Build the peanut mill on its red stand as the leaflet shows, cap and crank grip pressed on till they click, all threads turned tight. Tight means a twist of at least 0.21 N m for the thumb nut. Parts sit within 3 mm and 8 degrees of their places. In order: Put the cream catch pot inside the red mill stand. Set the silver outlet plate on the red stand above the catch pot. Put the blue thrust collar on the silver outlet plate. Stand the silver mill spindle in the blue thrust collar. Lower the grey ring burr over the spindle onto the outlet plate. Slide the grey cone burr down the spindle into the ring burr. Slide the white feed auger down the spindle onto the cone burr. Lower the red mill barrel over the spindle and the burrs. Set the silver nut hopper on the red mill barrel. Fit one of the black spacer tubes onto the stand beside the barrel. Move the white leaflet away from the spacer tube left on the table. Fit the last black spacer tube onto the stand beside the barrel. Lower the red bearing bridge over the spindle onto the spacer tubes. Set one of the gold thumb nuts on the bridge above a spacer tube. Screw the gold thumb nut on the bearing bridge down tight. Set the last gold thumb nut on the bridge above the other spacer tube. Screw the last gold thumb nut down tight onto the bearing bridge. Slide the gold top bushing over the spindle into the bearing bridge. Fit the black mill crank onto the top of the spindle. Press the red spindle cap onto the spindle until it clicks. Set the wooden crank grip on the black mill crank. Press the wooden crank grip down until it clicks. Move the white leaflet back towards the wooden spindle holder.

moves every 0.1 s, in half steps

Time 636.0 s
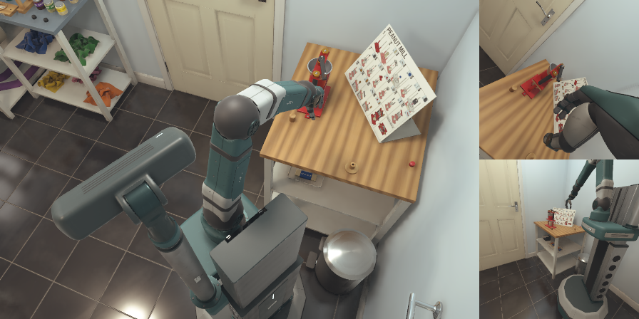C559 R557760452519598491541500591040t515519624i523574625m506575626e491659373

B500501430
R500500500 B500501432
B500502439
B500502452
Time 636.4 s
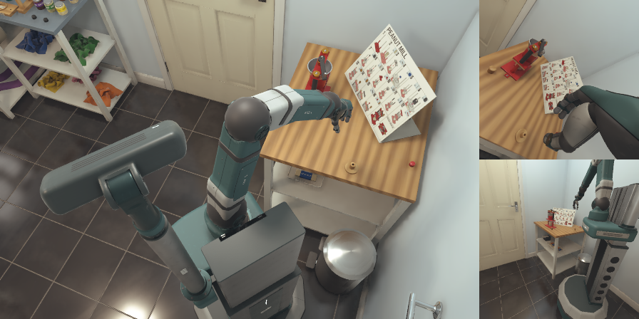C559 R576760437517598488558500582040t515519624i523574625m506575626e497659371

B500502468
B501502485
R499500502 B505502488
B512501478
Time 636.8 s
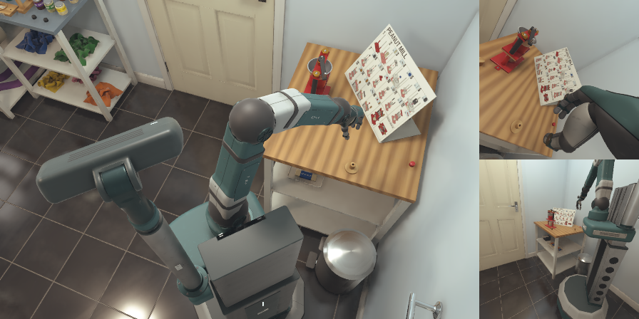C559 R582760431516598487563500578040t515519624i523574625m506575626e499659371

R499500502 B519501458
B526500440
R501500498 B531499426
B534498415
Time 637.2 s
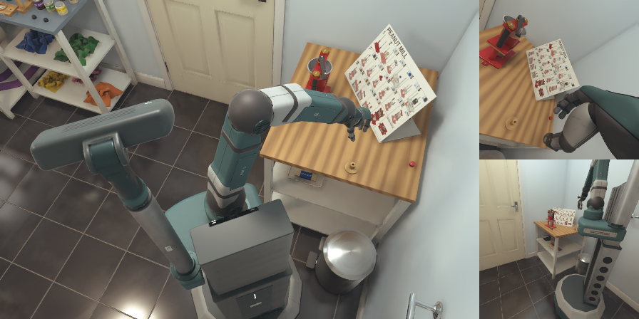C559 R588760428514598485572500570040t515519624i523574625m506575626e498659378

B535498412
R501500498 B535498414
B533498419
B529498427
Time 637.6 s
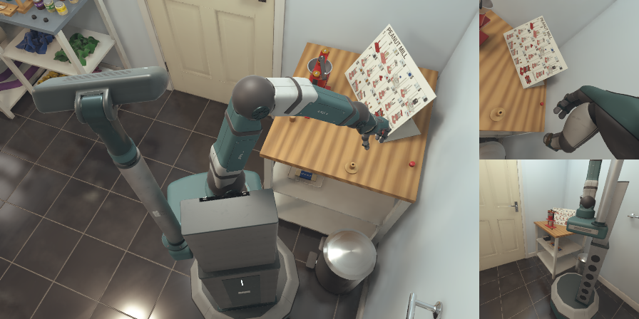C559 R599760418511598482585500553040t515519624i523574625m506575626e501659388

B522498441
R501500498 B515499459
B508499479
R499500502
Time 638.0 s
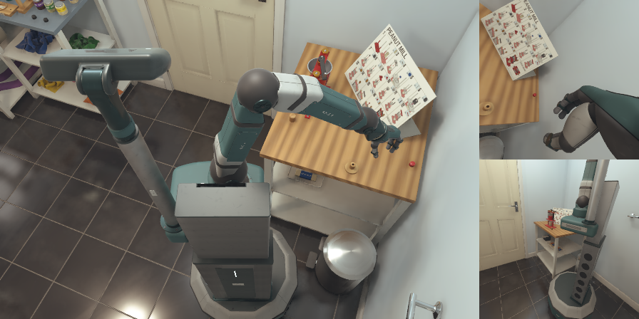C559 R604760410509598481590500543040t515519624i523574625m506575626e503659392

B501499499
B502499499
B503499496
B503499494
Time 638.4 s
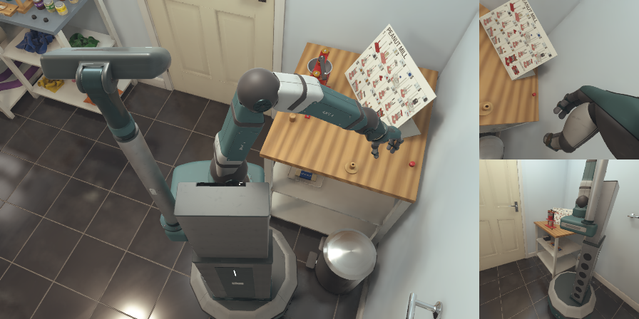C559 R604760410508598481591500542040t515519624i523574625m506575626e503659392

B504499492
B505499491
B505499489
B505499487
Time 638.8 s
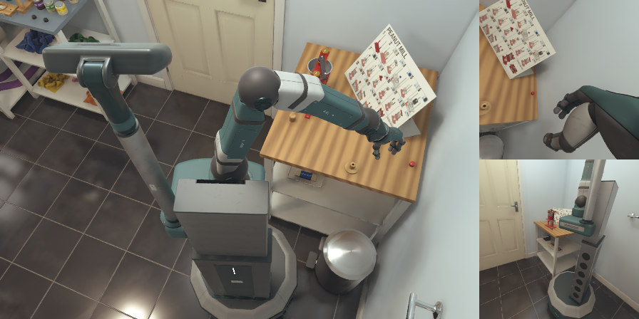C559 R605760408508598481592500540040t515519624i523574625m506575626e504659393

B506499486
B507499485
B508499485
B508499484
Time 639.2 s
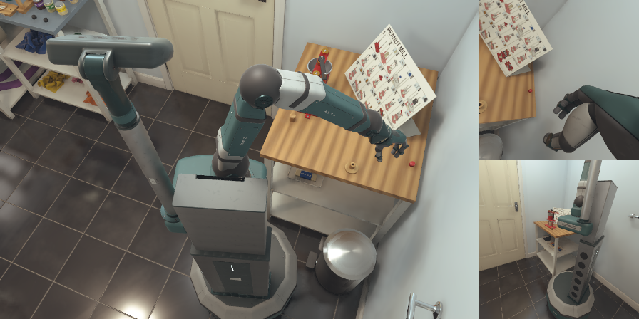C559 R607760405507598480593500536040t515519624i523574625m506575626e505659395

B508499483
B508499482
B509499482
B509499482
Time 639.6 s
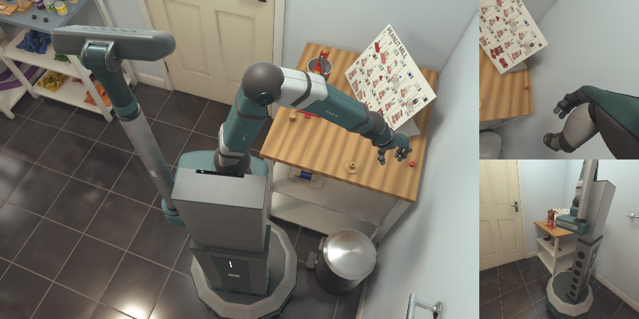C559 R609760402506598480595500531040t515519624i523574625m506575626e506659397

B509499482
B509499482
B509499482
B508499482
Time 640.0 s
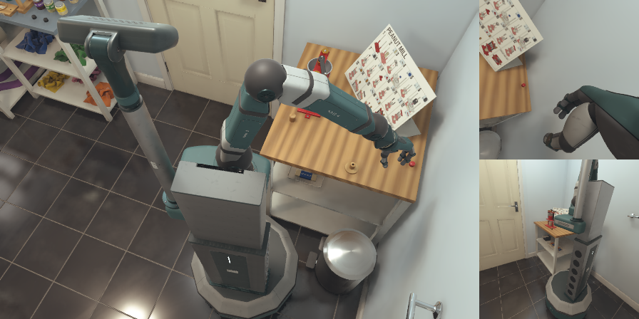C559 R610760399505598480597500526040t515519624i523574625m506575626e508659399

B508499483
B508499483
B508499484
B507499485
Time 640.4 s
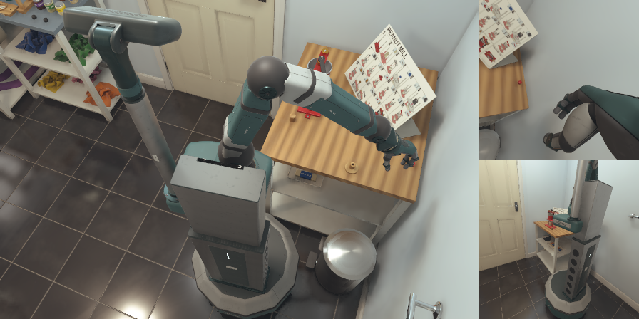C559 R612760396504598480598500521040t515519624i523574625m506575626e509659401

B507499486
B507499486
B506499487
B505499489
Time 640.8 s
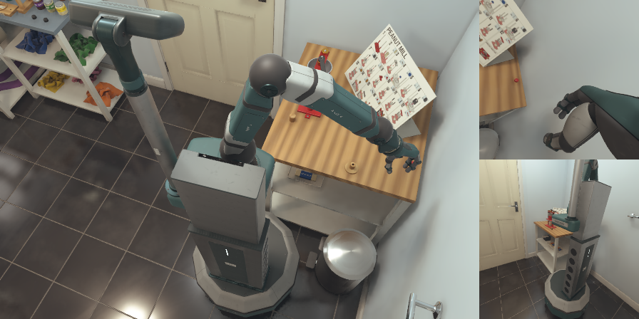C559 R613760393503598479599500517040t515519624i523574625m506575626e510659403

B504499490
B504499491
B503499493
B503499495
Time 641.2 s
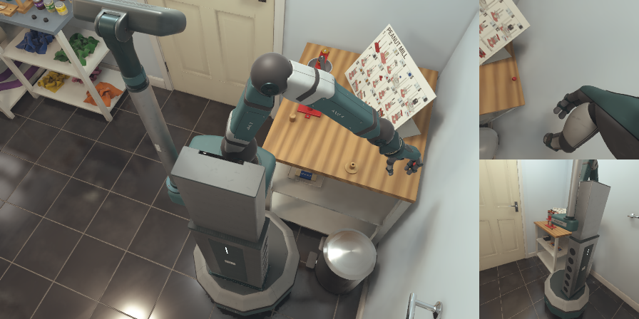C559 R613760392503598479599500515040t515519624i523574625m506575626e511659404

B502499496
hold
hold
hold
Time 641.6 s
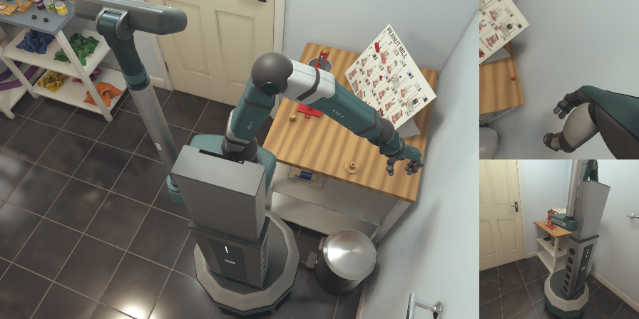C559 R613760391503598479599500514040t515519624i523574625m506575626e511659404

B500500500
hold
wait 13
R511516513500498500500
R521532525500494500500
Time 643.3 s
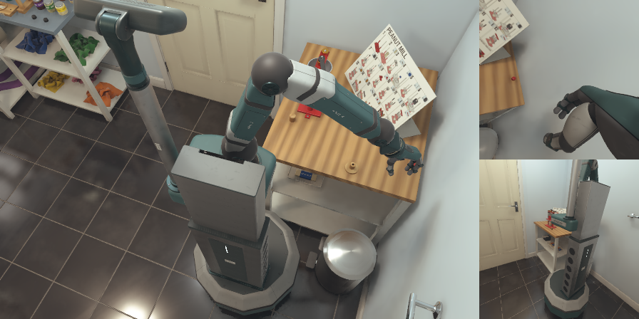C559 R614761392503598479599500514040t515519624i523574625m506575626e512659404

R537552538500490500500
R545562547500488500500
R548570554500488500500
R550572557501488498500
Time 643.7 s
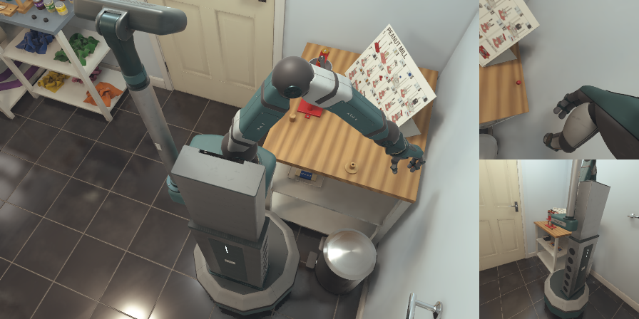C559 R622773400504598479598501522040t515519624i523574625m506575626e525664405

R550574560501488498500
R550574560501488498500
R550574560501488498500
R553574560501490498500
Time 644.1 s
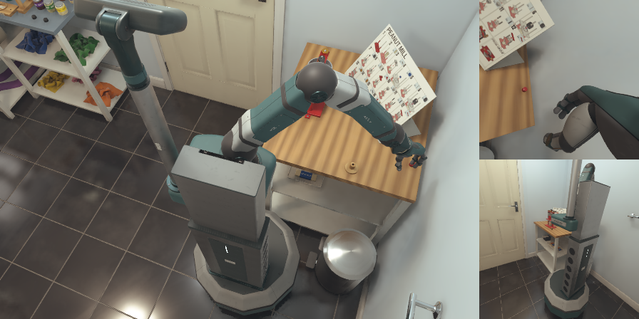C559 R633788412505598480595501530040t515519624i523574625m506575626e541674408

R553574560501490498500
R550574560501490498500
R549574559501490498500
R550574560501490498500
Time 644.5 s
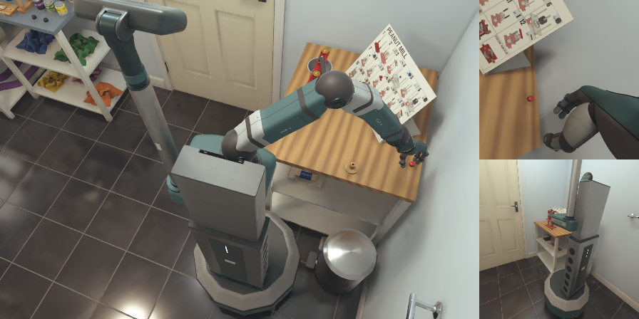C559 R643803423507598480593501536040t515519624i523574625m506575626e554687414

R553574560501490498500
R552572559501492498500
R548570556501492498500
R546566552500492497500
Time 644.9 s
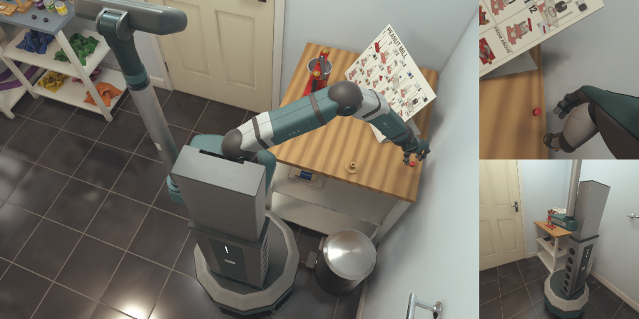C559 R654818435508598481591501542040t515519624i523574625m506575626e564704419

R538554544500494497500
R527540534501496498500
R516524519
R507514507
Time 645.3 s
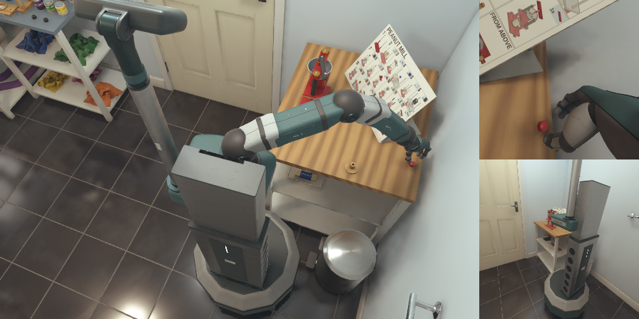C559 R660827441509598481590500544040t515519624i523574625m506575626e568715423

R500508503
R499506502
hold
hold
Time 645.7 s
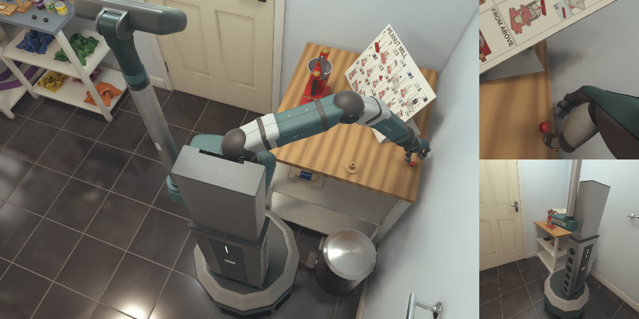C559 R660829442509598482590500544040t515519624i523574625m506575626e568716423

hold
R501516498
R502530497
R502538497
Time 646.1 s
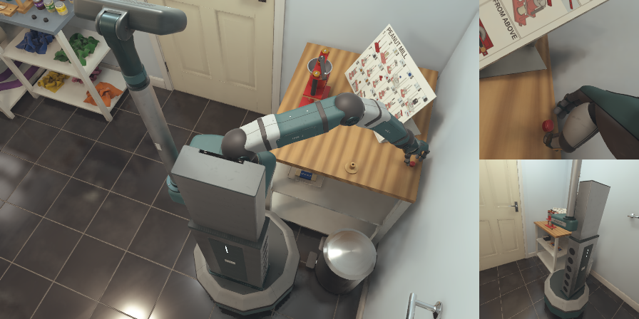C559 R661833441509598481590500544040t515519624i523574625m506575626e569719423

R501532498
R498520499
R500508500
hold
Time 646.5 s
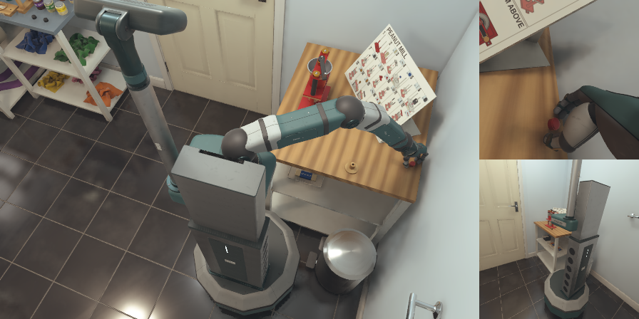C559 R661836441509598481590500544040t515519624i523574625m506575626e570723423

Rt500504500i500496500m500494499
hold
Rt500504500i500496500
Rt500503500i500496500m500495500
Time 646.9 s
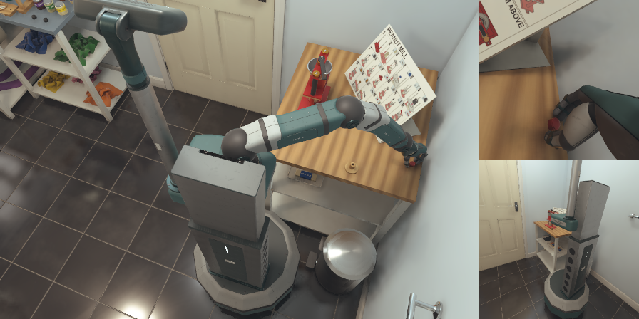C559 R661836441509598481590500544031t516523624i523570625m506569625e570723423

Rt499503500i500496500
Rt499503500i500496500m500496500
Rt500503500i500496500m500495500
Rt500503500i500496500
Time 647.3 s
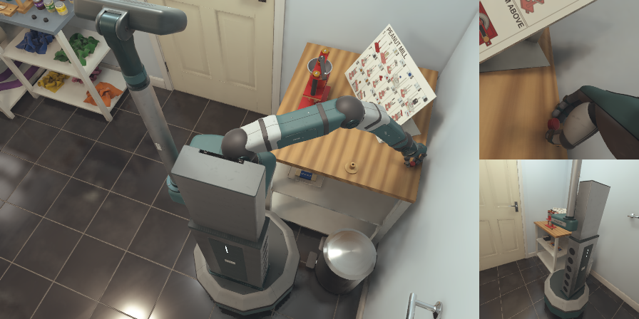C559 R661836441509598481590500544023t515527624i523565625m506563625e570723423

Rt500504500i500496500m500496500
Ri500496500m500495500
Rt500504500i500496500
Rt500499500i500496500m500501500
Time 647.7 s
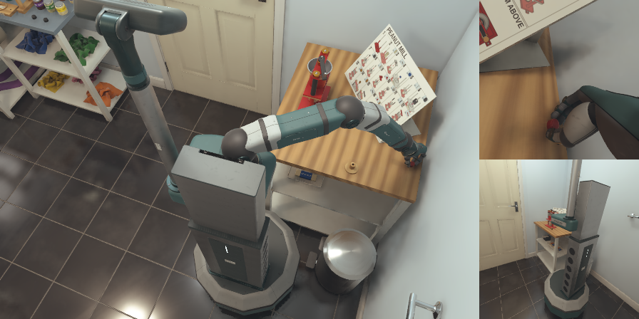C559 R661836441509598481590500544017t515528624i524561625m506560626e570723423

Ri500495500
Rt500504499i500499500m500497499
Rt501511498i500498499m500494498
Rt501512497m500494498
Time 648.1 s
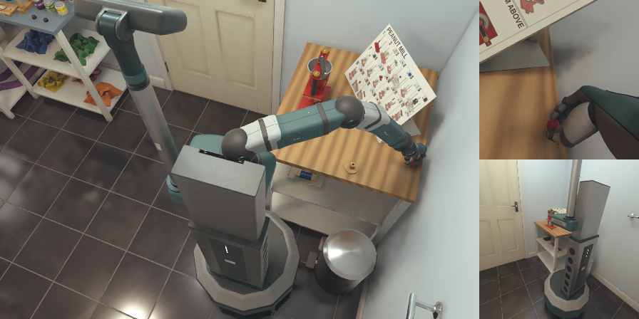C559 R661836441509598481590500544016t515529624i524559625m507560625e570723423

Rt501512497i499497498m500494498
Ri499496498
hold
hold
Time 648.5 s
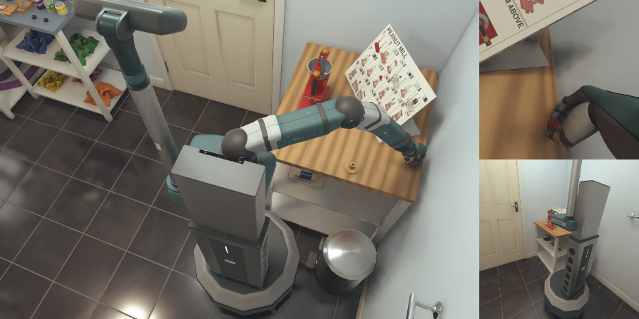C559 R661836441509598481590500544015t515530624i524559625m507560626e570723423

R500478500i499496499m499493497
R496452502
R489426512500498500500t501512497
R477414523500496500500t501511497
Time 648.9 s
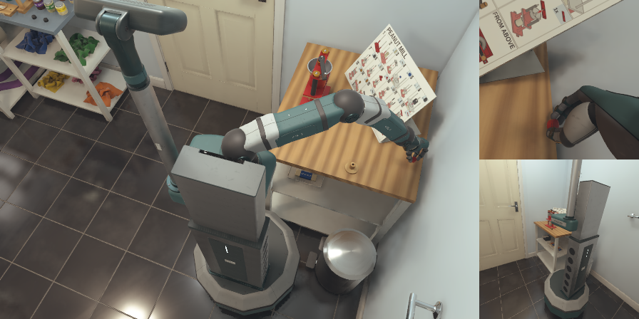C559 R659826443510598482589500545015t515530624i524560625m506560625e568715423

R462414539500492500500
R449424552499490502500t501513497i499495499m500492497
R439438562499488502500t501514496i499494498
R433448567499486502500t501515496m499491496
